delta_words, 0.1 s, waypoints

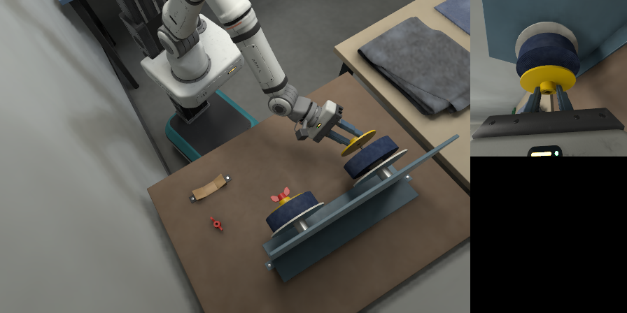R 238 757 342, 85 32 -42, -45 85 -27, 31. Camera 1729, -11 92 37, 99 12 0

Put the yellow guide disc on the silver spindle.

R right 2 down 2 near 2 tipaway 0 close 31
